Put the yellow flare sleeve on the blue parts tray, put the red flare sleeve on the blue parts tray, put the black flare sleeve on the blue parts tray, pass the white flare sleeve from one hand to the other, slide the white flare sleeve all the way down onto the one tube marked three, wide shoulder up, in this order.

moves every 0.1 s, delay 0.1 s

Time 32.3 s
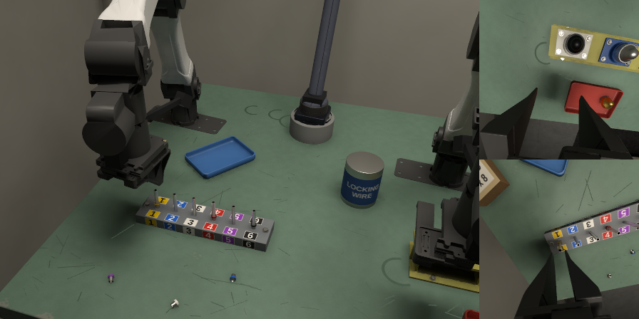C536 R463628406502600499592497462021 L571617356500600502592501462075

R503536501502500499500
R503533502
R503523502
R503515502
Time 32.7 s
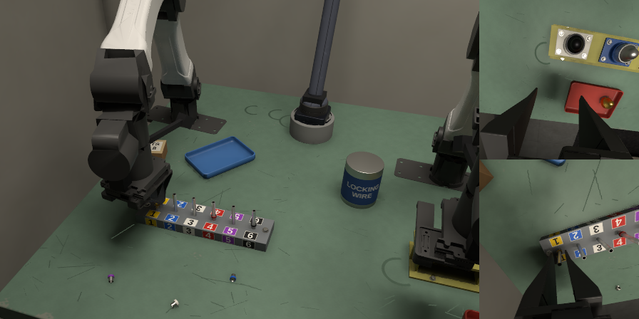C536 R463637406502600500592498462021 L571617356500600502592501462075

hold
hold
R503506502
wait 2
R503506502502500499487
hold
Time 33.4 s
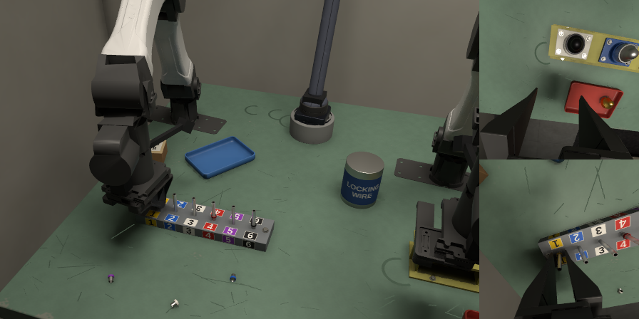C536 R463638406502600500592498462010 L571617356500600502592501462075

hold
R502506502502500499497
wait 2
R502500500501500500500
R502491498499500500500
R502480497498500500500
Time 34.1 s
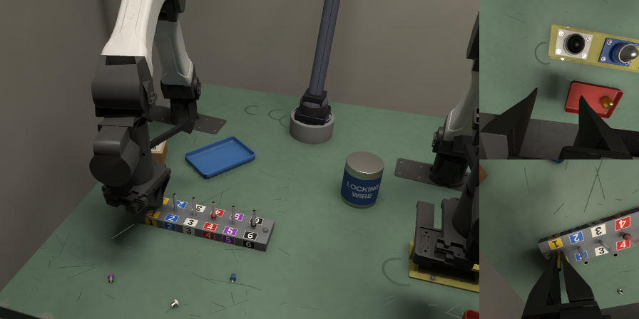C536 R463637406502600500592498462009 L571617356500600502592501462075

R501469497
R503462499497499500500
R506460502
R512466512497500500500
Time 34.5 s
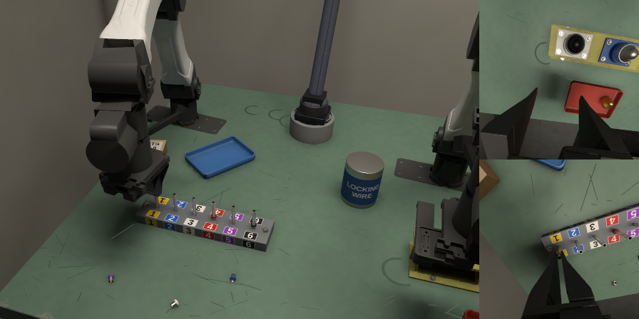C536 R464628406502600499592498462009 L571617356500600502592501462075

R521477525
R528489538500500499500
R532500548
R533507551
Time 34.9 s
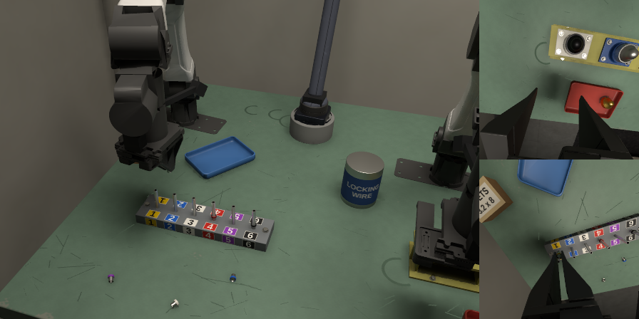C536 R474624420502600499593498462009 L571617356500600502592501462075

R534510550
R533511549500500499500
R533511549
R532512548
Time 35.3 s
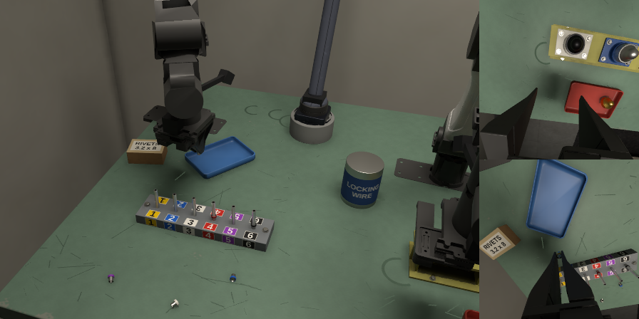C536 R486628438503600500593498462009 L571617356500600502592501462075

R531513547500501499500
R527517541
R521522533
R515525523501500500500
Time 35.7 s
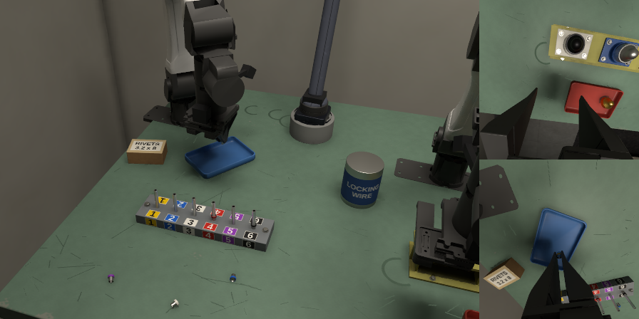C536 R494633451503600500592497462009 L571617356500600502592501462075

R508526514502500500500
R504522507
R501516505
R501510504
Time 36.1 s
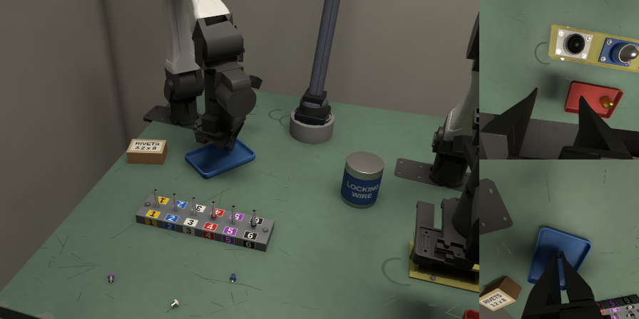C536 R496641454503600501592498462009 L571617356500600502592501462075

hold
hold
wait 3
R501503502501500500512
hold
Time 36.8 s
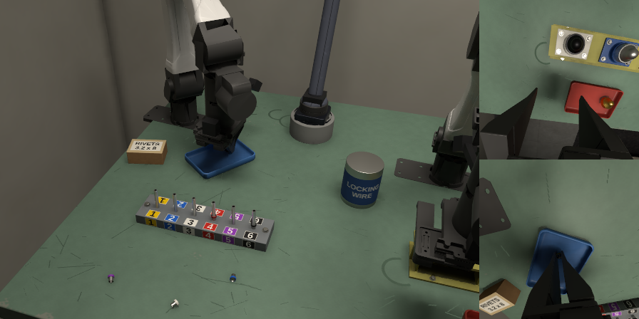C536 R496641454503600501592498462009 L571617356500600502592501462075

hold
hold
R501498501
R502490499499500499500
R502481494
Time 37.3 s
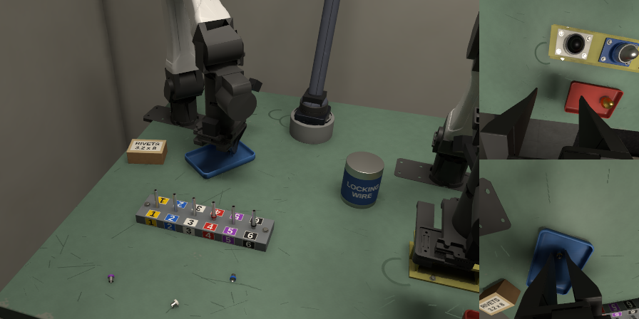C536 R496640455502600502592499462021 L571617356500600502592501462075

R501474485499500499500
R499472474
R496474463
R494479454
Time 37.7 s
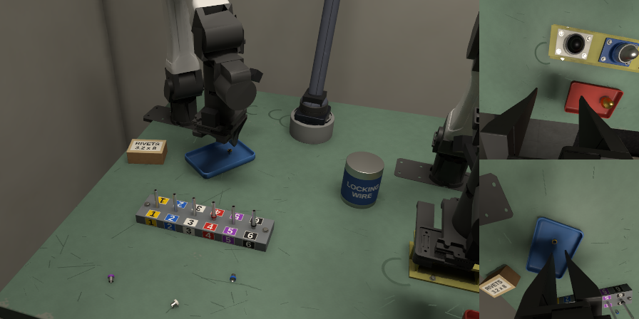C536 R495632446503600500592497462021 L571617356500600502592501462075

R493484448
R492487445
R492488444
R492489444
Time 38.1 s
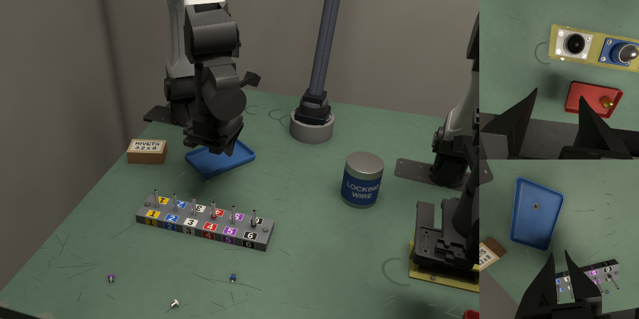C536 R493626427503600500592498462021 L571617356500600502592501462075

R492489444
R492492447
R493496452
R494504460
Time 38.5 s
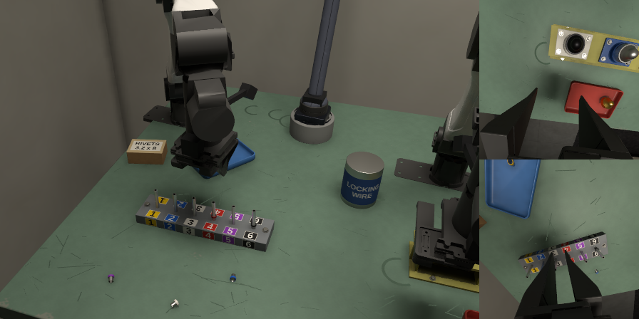C536 R490623407503600500592497462021 L571617356500600502592501462075

R495513467501500500500
R496524479
R497532492502500500500
R498534499502500500500
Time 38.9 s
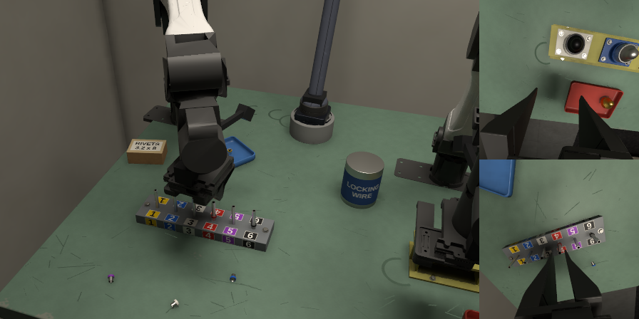C536 R489631398503600500592498462021 L571617356500600502592501462075

R498533503
R498528503
R498521503
hold
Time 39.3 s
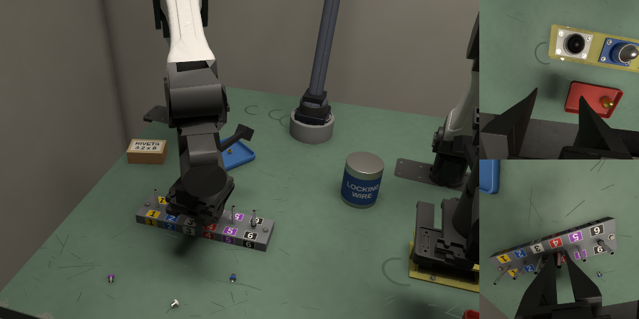C536 R489638398502600500592498462021 L571617356500600502592501462075

R498509502
hold
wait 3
R498507501502500500487
hold
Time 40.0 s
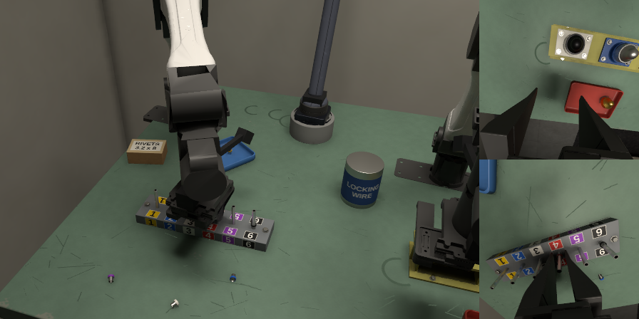C536 R489638398502600500592498462020 L571617356500600502592501462075

R498506501
R498506501502500500497
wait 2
R498500500501500500500
R498491498500500500500
R499479497498500500500
R499467497497500499500
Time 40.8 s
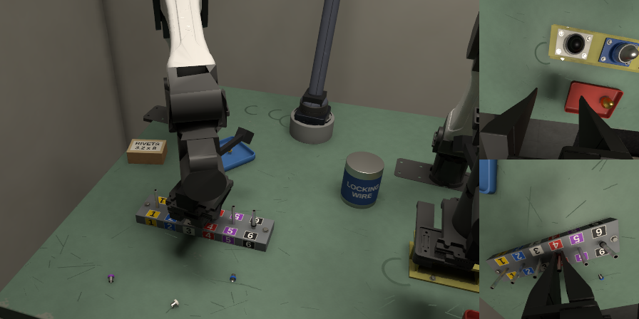C536 R489637398502600501592498461009 L571617356500600502592501462075

R499461500
R500458506
R501465519
R502477537499500500500
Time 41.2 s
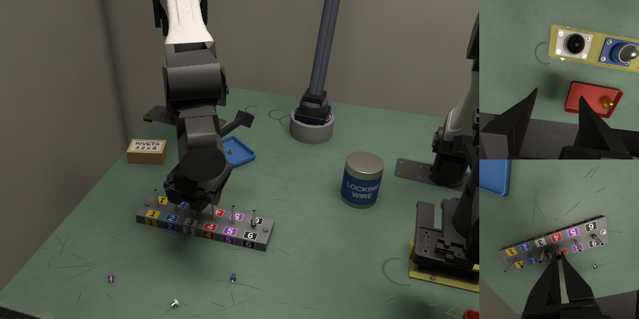C536 R489626399503600499592497462009 L571617356500600502592501462075

R503492552501500500500
R504505560
R503513561
R502515561
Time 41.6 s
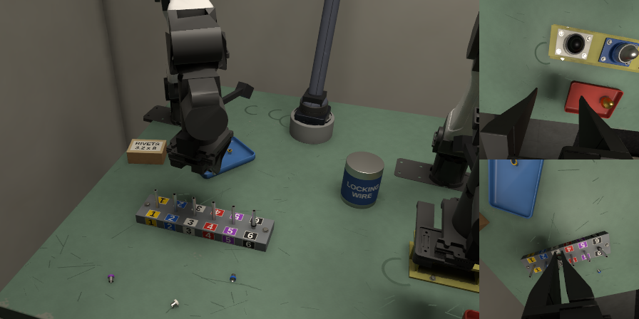C536 R490624417503600500592497462009 L571617356500600502592501462075

R501515560
R501516560500500500500
R502519554
R502523545
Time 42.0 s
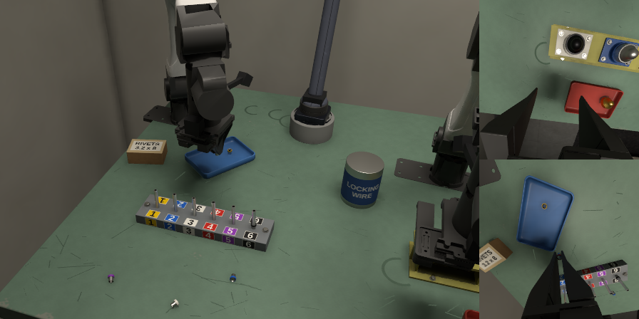C536 R490631442503600501592498462009 L571617356500600502592501462075

R501527533500501500500
R500528521501501500500
R500524511
R500516504501500500500
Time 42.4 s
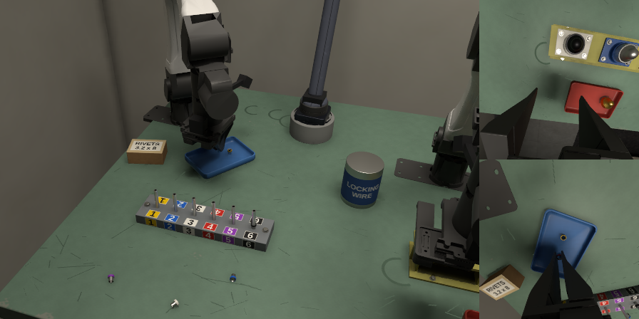C536 R490640451503600502592498461009 L571617356500600502592501462075

R501510502
hold
R500504503
hold
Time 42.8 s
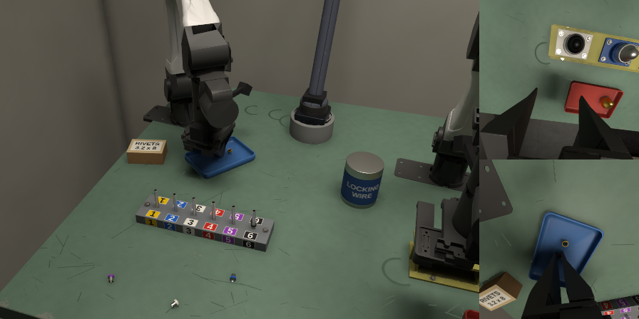C536 R490642451503600501592498461009 L571617356500600502592501462075

hold
hold
R500504503501500500512
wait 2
R501502502
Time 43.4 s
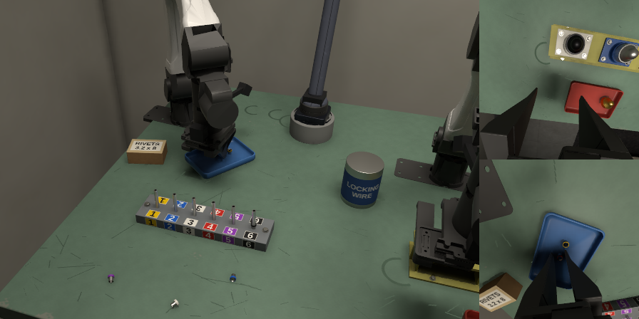C536 R490642451503600502592498461021 L571617356500600502592501462075

R501498501500500500500
R502490498499500500500
R504481493
R505473485499501499500
R507471473499503499500
R510473461500506500500
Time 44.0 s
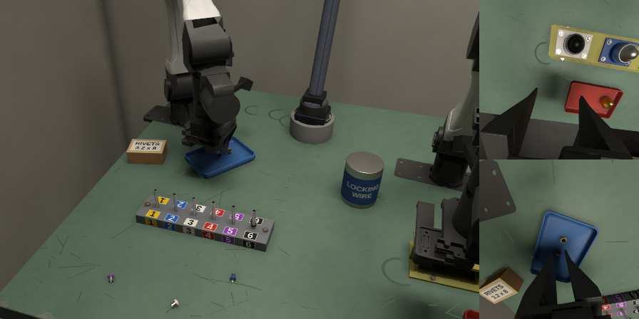C536 R491636448503600501592498461021 L571617356500600502592501462075

R512479452501510500500
R513483446501512500500
R514486444501513500500
R515488443501514500500
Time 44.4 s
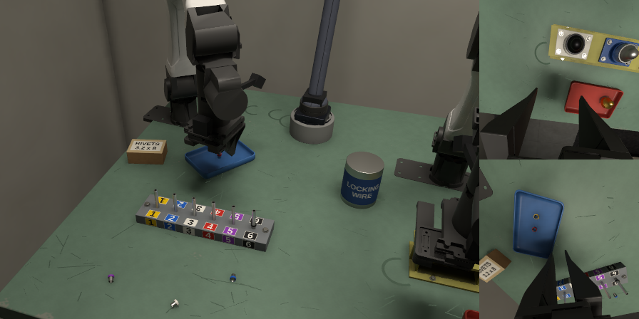C536 R496628430503600501587498451021 L572617356500600502592501462075

R515490443501514500500
R514491443501514500500
R514494445502514500500
R514498447502514500500
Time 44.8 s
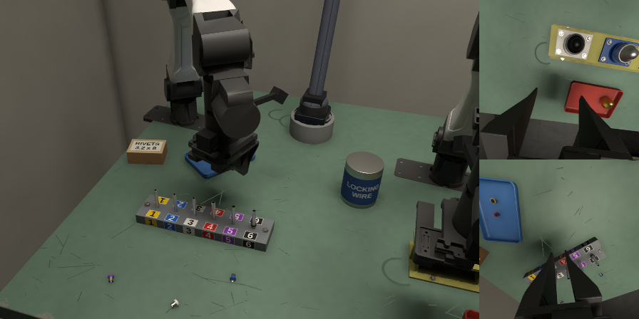C536 R502624407503600500576498435021 L571617356500600502592501462075

R512501455502512500500
R508503467502509500500
R504503480502506500500
R502503490
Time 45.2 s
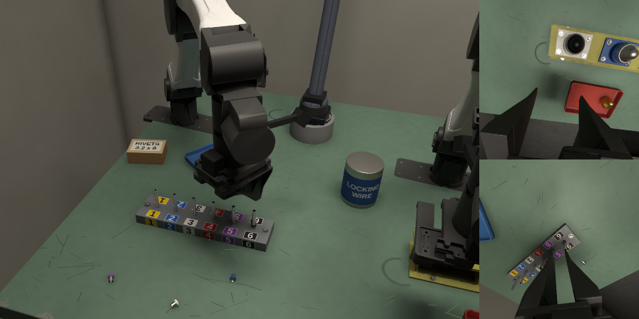C536 R506623394503600500569498427021 L571617356500600502592501462075

hold
R500503499501501500500
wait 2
R500503500500501500500
R500506500499500499500
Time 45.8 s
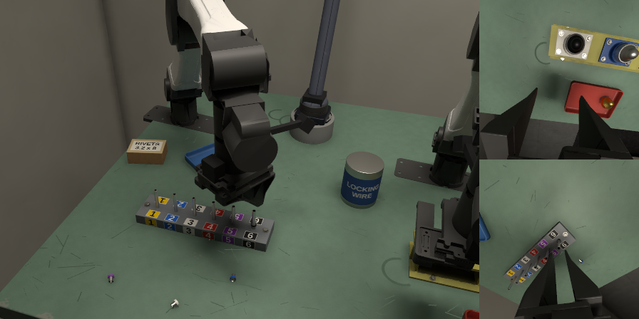C536 R507623392503600500568498427021 L571617356500600502592501462075

R499515500
R499522502
R499525501
R499524500499500499500
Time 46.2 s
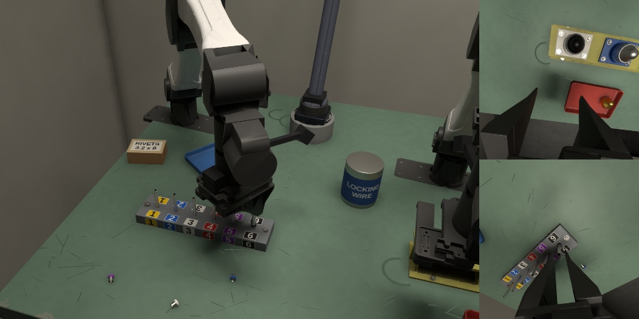C536 R506632393503600501568499427021 L571617356500600502592501462075

R500517499
R500509499
R499505500500500500500
hold
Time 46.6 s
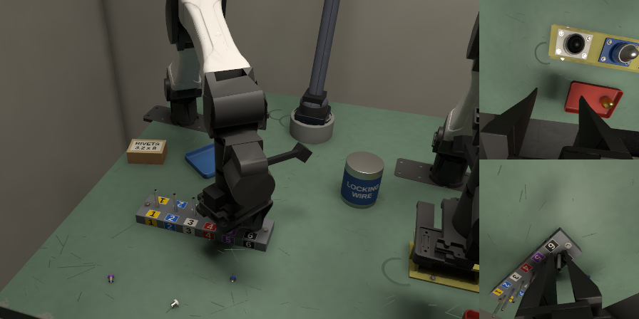C536 R507638393503600501568498427021 L572617356500600502592501462075

hold
hold
R499501501
hold
hold
R499501501500500500487
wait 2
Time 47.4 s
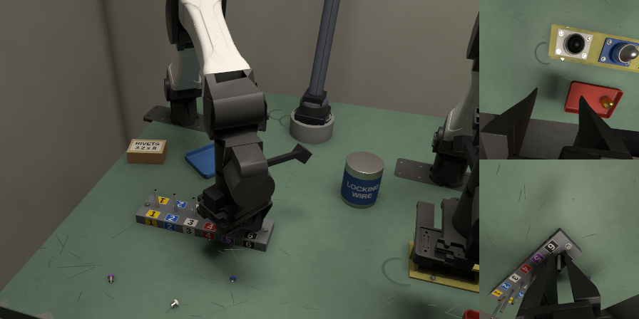C536 R506638393503600500568498427009 L571617356500600502592501462075

R499501501501500500497
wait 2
R499496499499500500500
R499488498
R499477498498500499500
R500467498
R499462500497499499500
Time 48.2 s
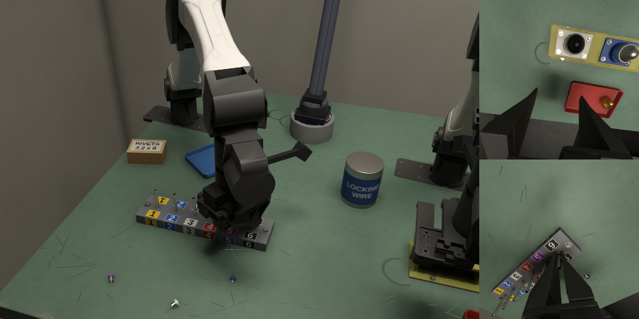C536 R506634393503600501568498427009 L571617356500600502592501462075

R497460504
R494465513
R489474528
R484486542500500500500
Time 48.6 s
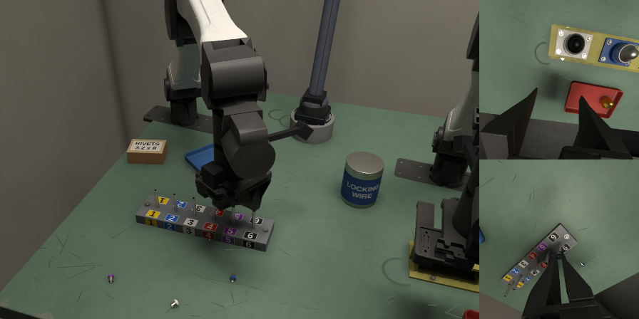C536 R506624395504600498568496427009 L571617356500600502592501462075

R479498551
R478507554
R477512556
R477514556500500500500
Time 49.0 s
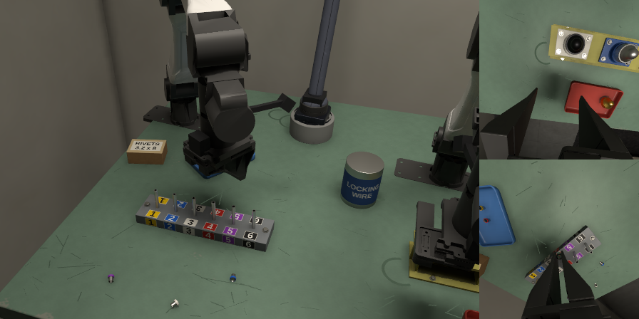C536 R498624413503600500568497427009 L571617356500600502592501462075

R477514553
R478514552
R479516551
R481519546
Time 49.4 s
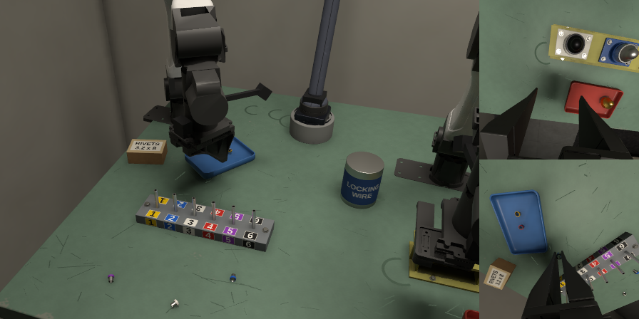C536 R489631435503600500568498427009 L572617356500600502592501462075

R485523537500499500500
R489526526
R494527516501500500500
R497522508501500500500
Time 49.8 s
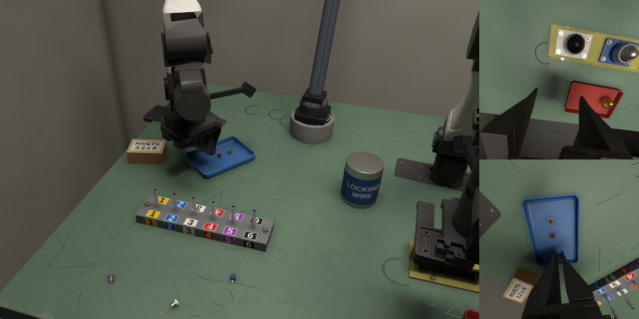C536 R485638445503600501568499427009 L571617356500600502592501462075

R498514503
R499509502
hold
hold
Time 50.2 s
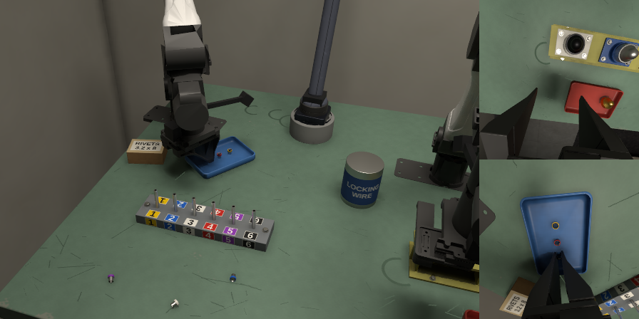C536 R485642446503600500568498427009 L571617356500600502592501462075

hold
hold
hold
R499504503501500500512
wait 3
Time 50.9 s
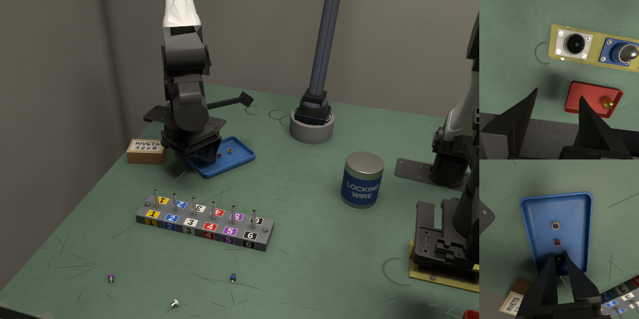C536 R485643446503600501568498427021 L571617356500600502592501462075

R499499501
R500490498500500499500
R500481493
R499473485499500500500
R497471473498500501500 L497499502499500501500
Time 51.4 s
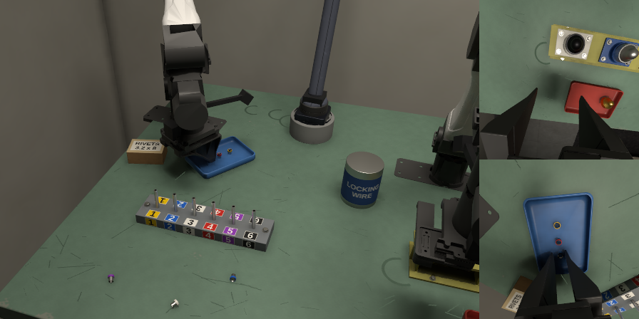C536 R485638445503600502568499427021 L572617356500600502592501462075

R494473462497500502500 L492497505498499503500
R491478452497501503500 L485493511495497506460
R490482446496501504500 L475488517492496510460
R490486443495501504500 L468484522489496513460
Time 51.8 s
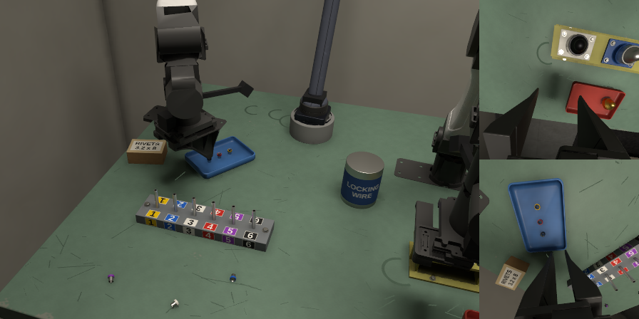C536 R483629428500600497568497426021 L567616359494600497593504464036

R490488442495501503500 L464484524488495515481
R490490442495502503500 L463487525487494516500
R490494441495502503500 L463491525487493516500
R491499442495501504500 L463495526487493515500
